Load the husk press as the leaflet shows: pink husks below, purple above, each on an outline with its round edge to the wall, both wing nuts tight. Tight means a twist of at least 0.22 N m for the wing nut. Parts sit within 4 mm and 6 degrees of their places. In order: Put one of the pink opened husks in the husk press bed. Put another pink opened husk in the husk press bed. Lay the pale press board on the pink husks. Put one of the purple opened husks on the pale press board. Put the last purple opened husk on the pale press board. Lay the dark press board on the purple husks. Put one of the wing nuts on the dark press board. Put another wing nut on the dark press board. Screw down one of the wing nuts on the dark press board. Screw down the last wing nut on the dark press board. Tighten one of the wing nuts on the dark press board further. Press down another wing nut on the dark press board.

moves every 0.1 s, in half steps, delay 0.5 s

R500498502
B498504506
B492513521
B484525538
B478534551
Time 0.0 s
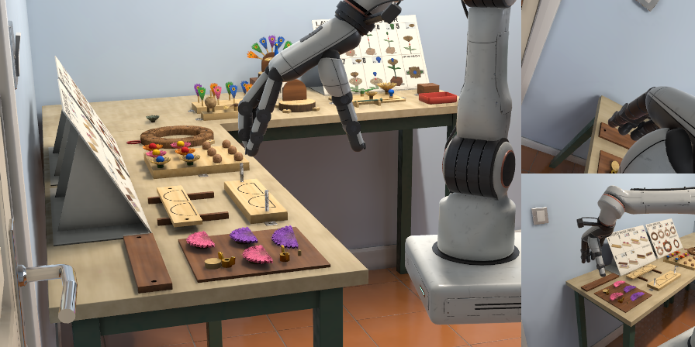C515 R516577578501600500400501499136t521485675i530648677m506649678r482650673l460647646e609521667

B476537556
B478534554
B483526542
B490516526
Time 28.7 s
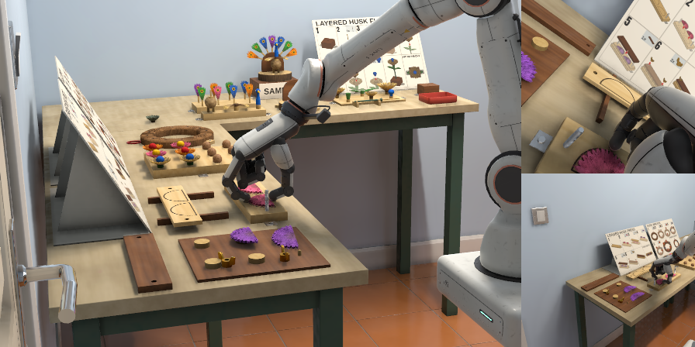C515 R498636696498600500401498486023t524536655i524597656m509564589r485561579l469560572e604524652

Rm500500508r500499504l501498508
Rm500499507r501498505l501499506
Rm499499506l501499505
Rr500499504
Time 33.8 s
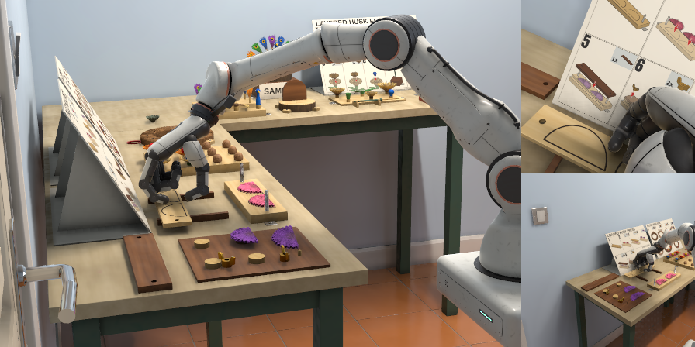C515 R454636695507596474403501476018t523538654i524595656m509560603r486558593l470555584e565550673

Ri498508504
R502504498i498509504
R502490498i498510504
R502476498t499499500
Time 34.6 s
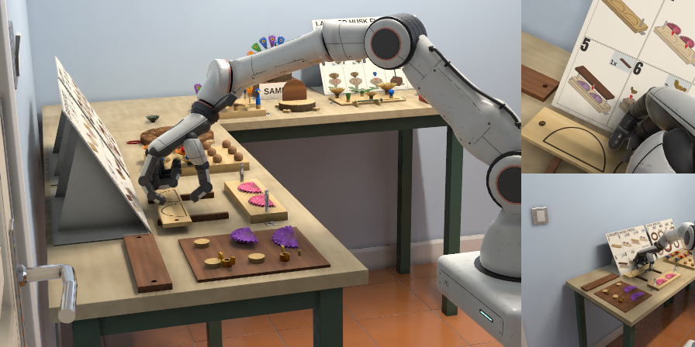C515 R454635696507596474403500476032t521529662i522602663m509562605r486557594l470555584e566549672

Ri500498499
Ri500499500
hold
hold
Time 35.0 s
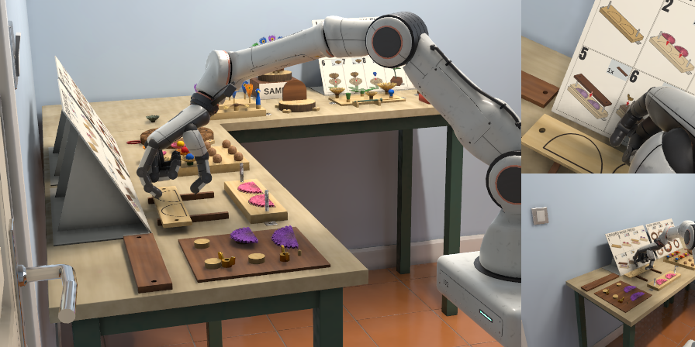C515 R454630695507596474403501476036t521528662i521608665m509562605r486557594l470555584e567548672

hold
R504498500
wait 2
R500498498
R490508496500502500500
R478520494500504500500
R480526494500504500500
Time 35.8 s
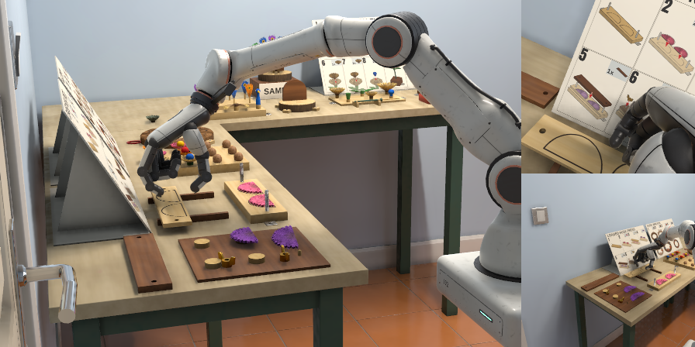C515 R454630695508596474403501476034t522528662i522605664m509562605r486557594l470555584e567548672

R490522498
R498514500
R502506498
R502500498
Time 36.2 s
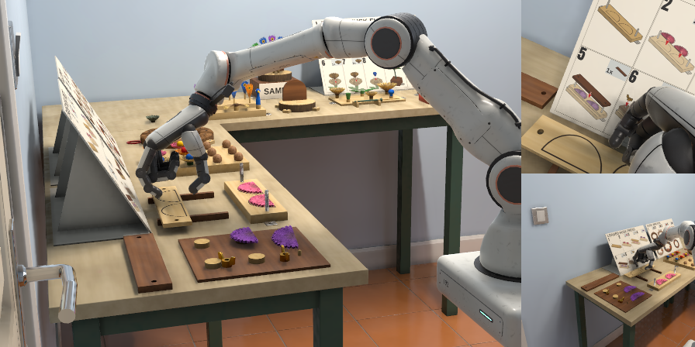C515 R452631695507596473403501477034t522528662i522605664m509562605r486557594l470555584e566549672

hold
hold
Rt502505493i502495493
hold
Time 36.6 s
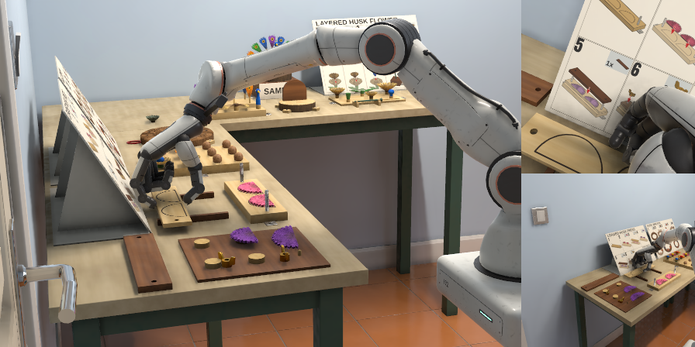C515 R450636695507596473402502479034t522528662i522605664m509562605r486557594l470555584e563552672

Ri501496495
Rt499499503i499500500
Rt498504502i500494499m500500498r500500498l500500499
Rt500511500i502489497m500499495r500500496l501500496
Rt501516496i502485495r500500496
Rm500500495r500500496l501501496
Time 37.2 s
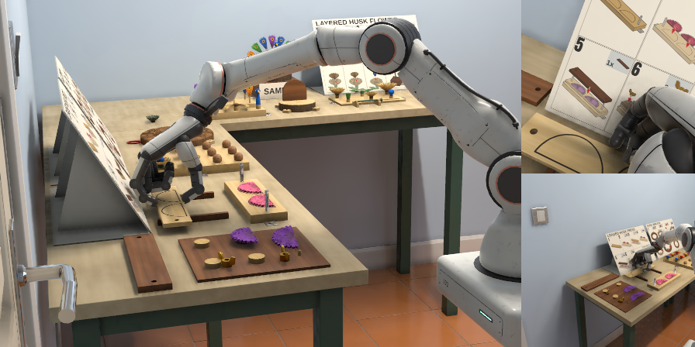C515 R450636695507596473402501479028t524532656i523602658m509562605r486557594l470555584e563552672

Rt501517494i502485494m500500495r500500496l501501496
Rm500500496r500500496
Rm500500496r500501496l500501497
Rm500500496r499501496l500501497
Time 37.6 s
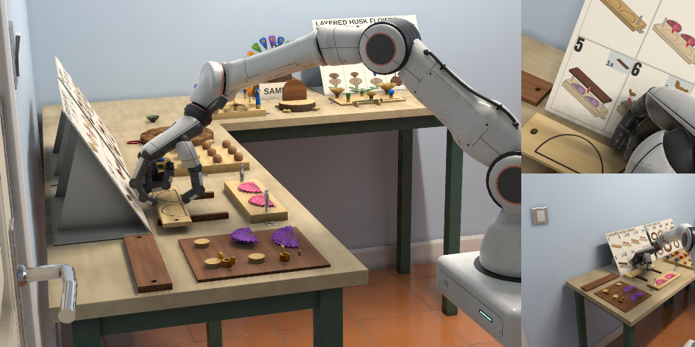C515 R450636695507596473402501479029t523531659i523601658m509561603r486557592l470555583e563551672

Rm500500496r499501496l500501497
R502492500m500501496r499501497l500501497
R502482500
R508460500m500502498r500502498l500501499
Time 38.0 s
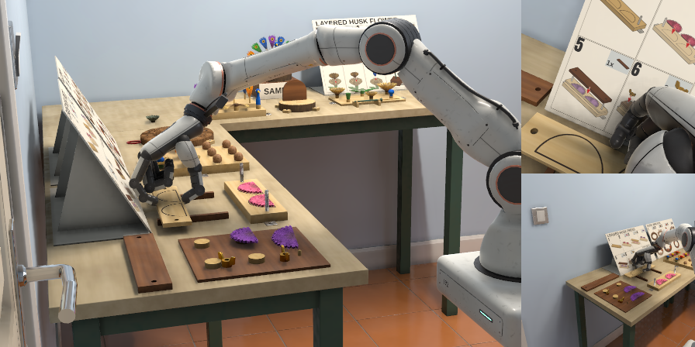C515 R450636695507596474402501479028t523531659i523601658m509561597r486557586l470557577e563552672

R518434502
R540426511
R564440517m500501499r499502499
R582464521
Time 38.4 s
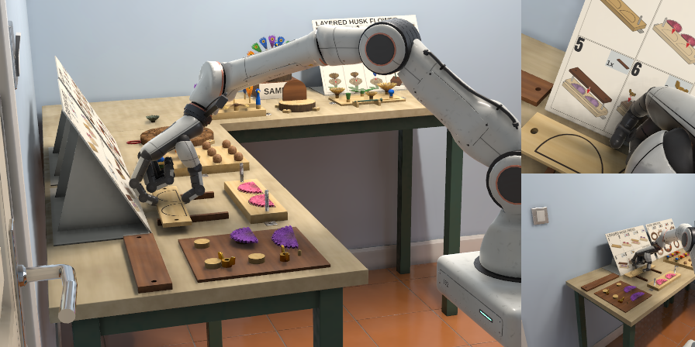C515 R450636695507596474402501479029t523531659i523601658m509561591r486558582l470558574e563552672

R594484526498498498500
R598496526498496498500
R598502526
R594500526500496496500
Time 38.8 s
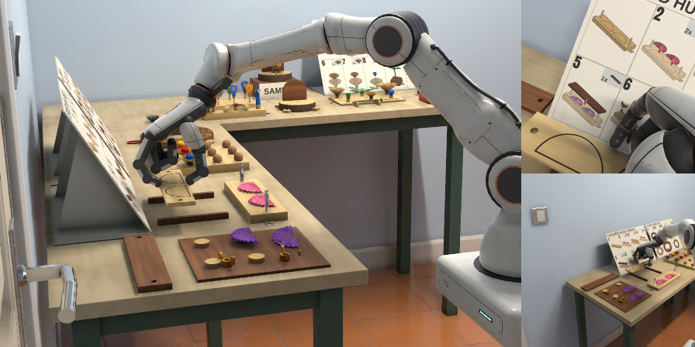C515 R454624696507596474402501479030t523531659i523601658m509563589r486560580l469559573e568547671

R592500526
R574500519
R552500513
R530500507
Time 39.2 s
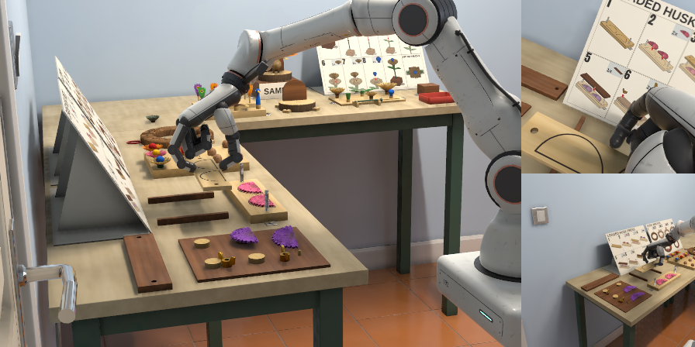C515 R473620701506596473402500478030t523531659i523601658m509564589r485561580l469559572e581537669

hold
R502500500500498498500
R502500500500498498500
hold
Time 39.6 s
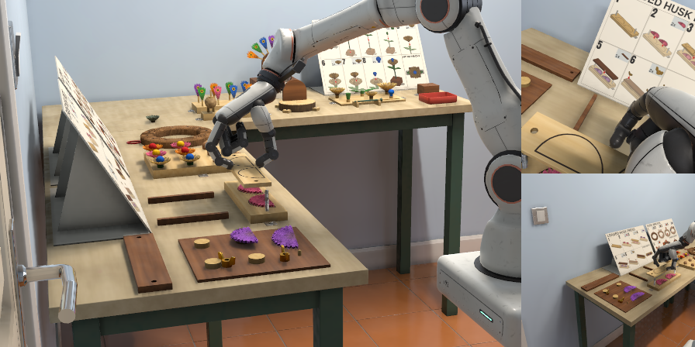C515 R491620707506596474403500477030t523531659i523601658m509564589r485561580l469559572e591532668

hold
R500500498
R500504498500498500500
R500506498500498498500
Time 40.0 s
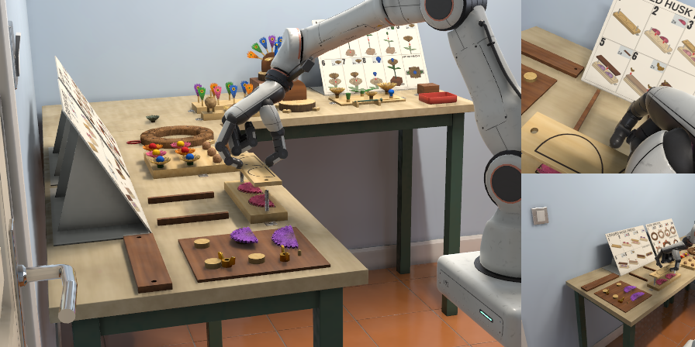C515 R495620708507596473403501477030t523531659i523601658m509564589r485561580l469559572e592531668

R500508498
R500508498
R502508500
R502508500
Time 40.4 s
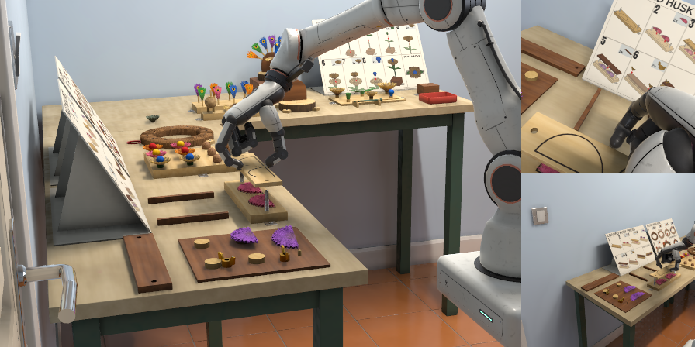C515 R495621708508596473403502476030t523531659i523601658m509564589r485561580l469559572e592531668

R502508498
R502496498
hold
hold
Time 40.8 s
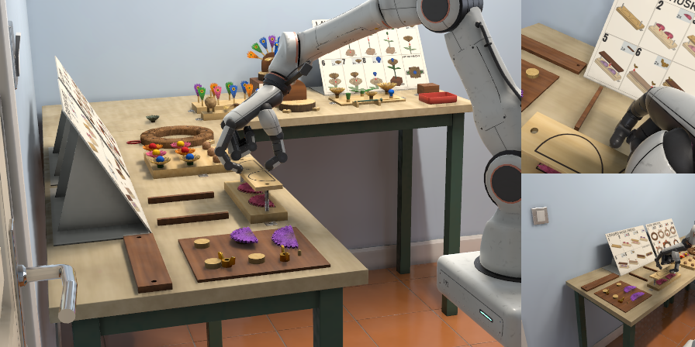C515 R495623708509596473403503475030t523531659i523601658m509564589r485561580l469559572e591532669

hold
hold
hold
R500500500
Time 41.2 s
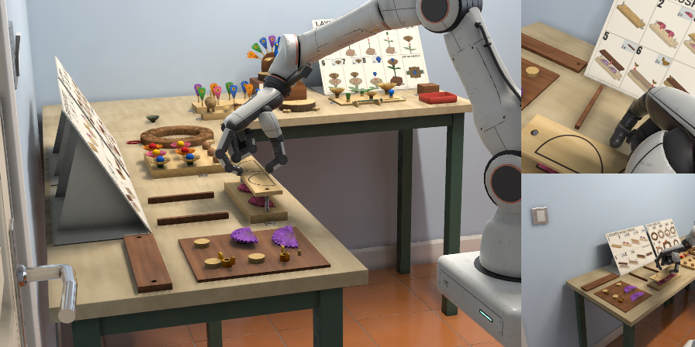C515 R495623708509596473403503475030t523531659i523601658m509564589r485561580l469559572e591532669

R500504502
R498504500
R498500498
R500498496
R504498494
R506498496
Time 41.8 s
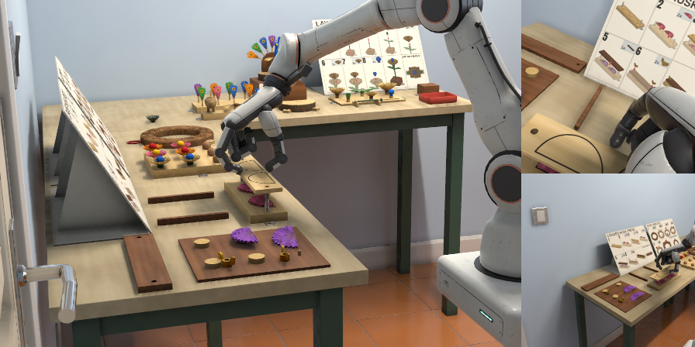C515 R495624708509596473403503475030t523531659i523601658m509564589r485561580l469559572e591532669

R506498498
R504500500
R504500502
R502500504
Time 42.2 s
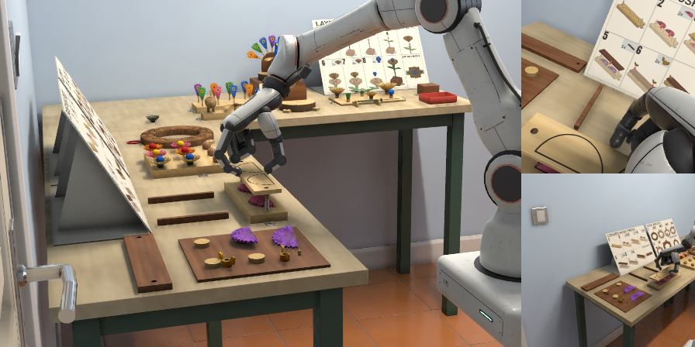C515 R495624708509596473403503475030t523531659i523601658m509564589r485561580l469559572e590532669

R500500504
R500502500
R502502496
hold
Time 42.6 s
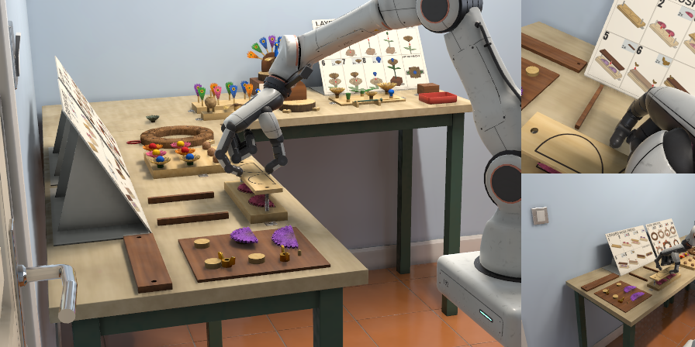C515 R495624708509596473403502475030t523532659i523601658m509564589r485561580l469559572e591532669

hold
hold
R502500498
R502504498
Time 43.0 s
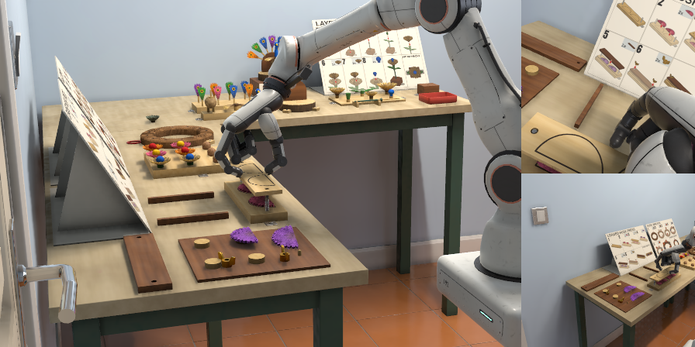C515 R495625708509596473403503475030t523531659i523601658m509564589r485561580l469559572e590532669

R500506498
R500508500
R502508500
R502508498
R502506498
R502508498
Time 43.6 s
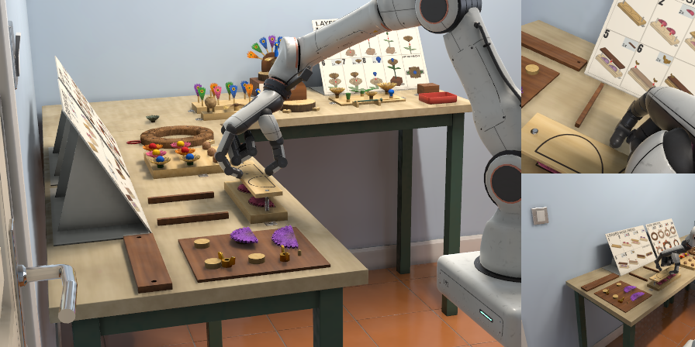C515 R495626708509596473403503475030t523532659i523601658m509564589r485561580l469559572e590532669

R502508500
R500508500
R500508498
R502508498
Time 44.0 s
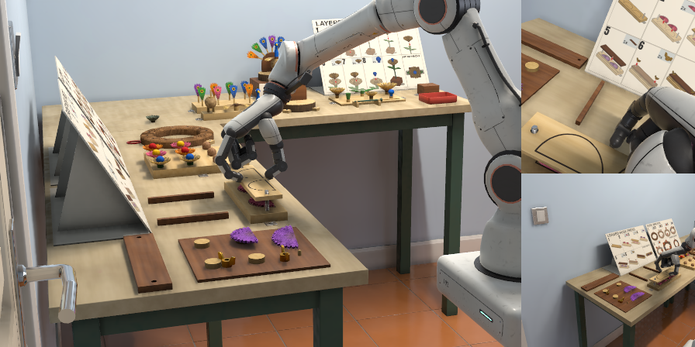C515 R495628708509596473403503475030t523531659i523601658m509564589r485561580l469559572e590533670

R502506498
R502508500
R502508498
R502506498
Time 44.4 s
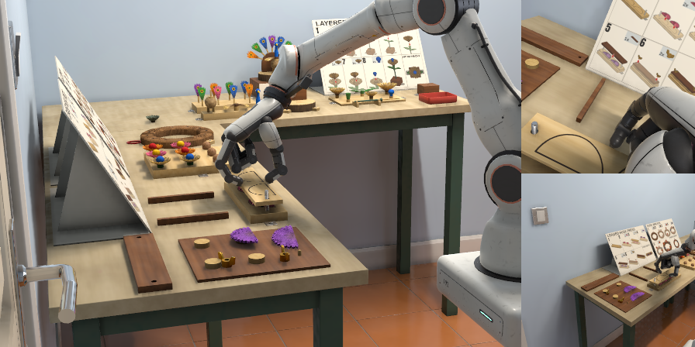C515 R495630708509596474403503475030t523531659i523601658m509564589r485561580l469559572e589533670

R502504498
hold
R502498498t501517493i502485495
hold
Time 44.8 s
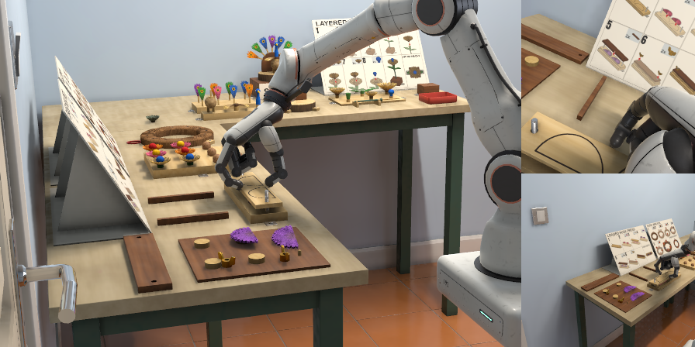C515 R495632708509596473403503475030t523531659i523601658m509564589r485561580l469559572e589534671

hold
hold
hold
hold
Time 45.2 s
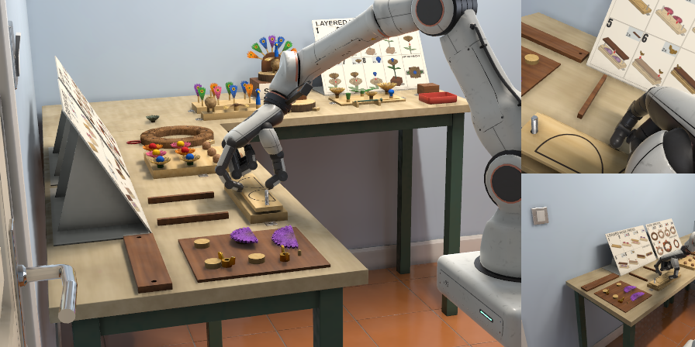C515 R495633708509596473403502475030t523531659i523601657m509564589r485561580l469559572e588534671

R500498500
Rt501514495i502488496
Rt501505499i501495499
Rt500500501i500500501
Rt498499502i499501503
Rt500498504i499502504
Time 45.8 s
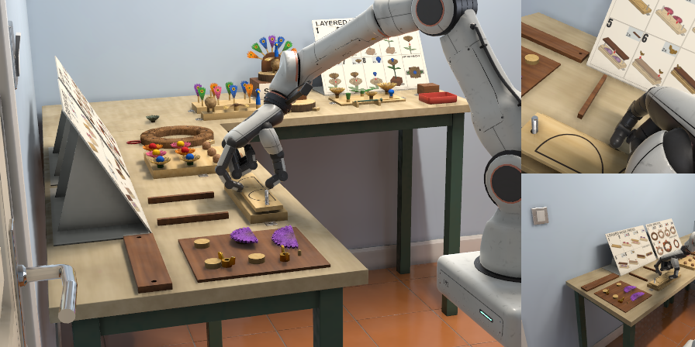C515 R495633708509596473403503475030t523531658i523601658m509564589r485561580l469559572e589534671

Rt498499502m500499503r500499502l500499502
Rt500499501i500502502m500498509r501496505l501497504
Ri500501501m500498509l501496504
Rt500499500r500498504l501498503
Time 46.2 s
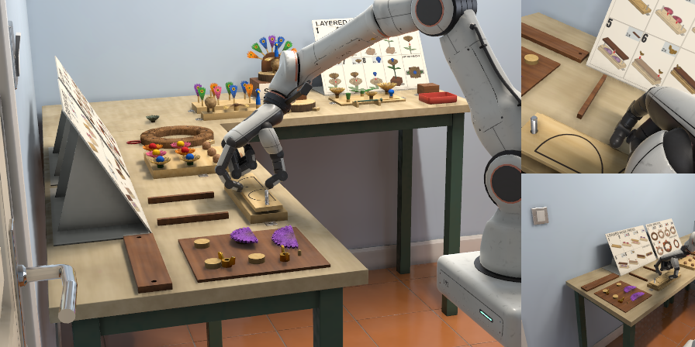C515 R495633708509596473403503475030t523531659i523601658m509564589r485561580l469559572e588534671

Rt500499500m500500505r500498504l501500502
Rm500500505r500500503l501499503
R502496498m500500505r500500503l501500502
R504476492502500500500m500500504r500500503l500500502
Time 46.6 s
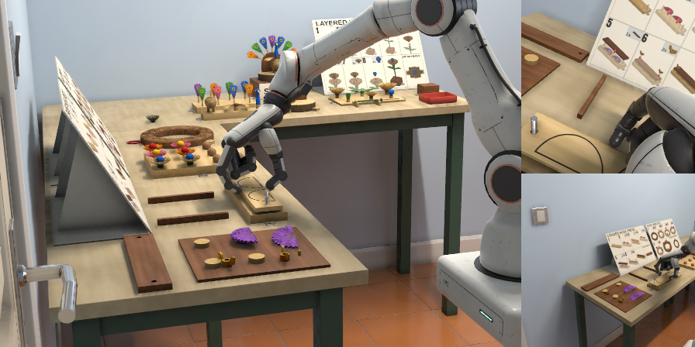C515 R495633708509596473403503475032t522529661i522604662m509562595r486558583l469557576e588534671

R506452482504500500500r500500503l501500503
R511438456508502502500r500500503
R517440430510502504500t501502496i501498496r500501503l500500504
R524460408510502504500t500503498i500498500
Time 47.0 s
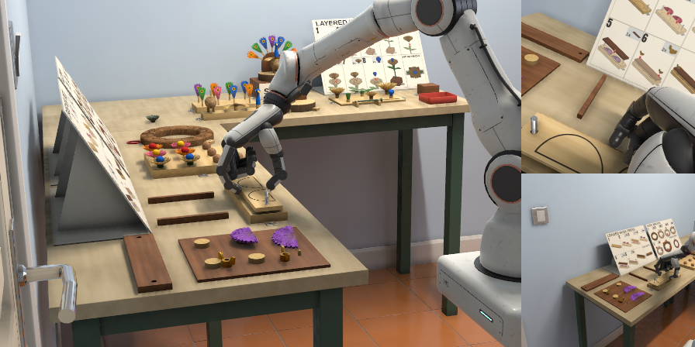C515 R495633708509596473403503475033t522528662i522604663m509562602r486556588l470555579e588534671

R524484400510504504500t500507499i500494499m500500498r500501499l500501500
R526496394510504504500t501502496i501498496m500500501r500500501l501501500
R526498396510502504500t500503500i501497498m500500499r500500499l501501499
R526498394510502504500t500507498i501493497m500500496r499500496l500501497
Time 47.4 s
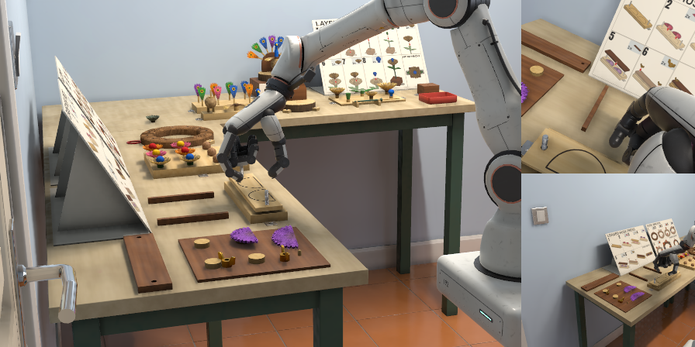C515 R496625703509597476403503476033t522528662i522604663m509562605r486556591l470555582e593530665

R526498396510504504500t500499499i499502500m500500501r500500501l500500501
R526502394510504504500t501502496i501497496m499500500r500500501l500499500
R524510398510502504500t501495498i500504499m500500503r500500503l500500502
R522530408510502504500l500500501
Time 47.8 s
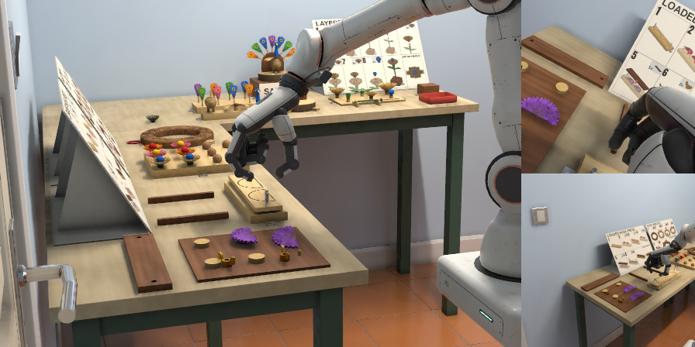C515 R501620683505599484402501479025t523534658i523599659m509562604r486557593l470556584e608522648

R519548426508502504500
R513548448
R506536472502500502500
R502520490
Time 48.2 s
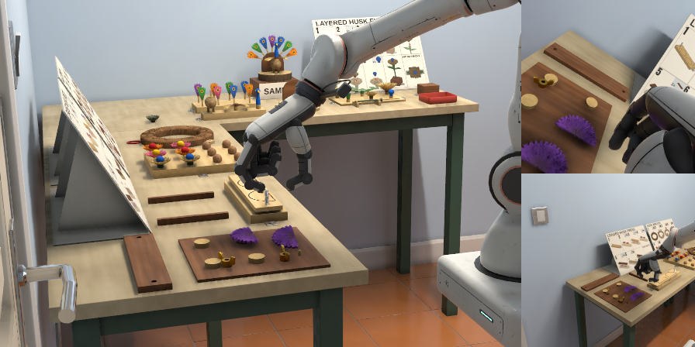C515 R507621657501600494402500482021t523536655i524597656m508562604r486557593l470556583e626521637

R502506498
hold
hold
hold
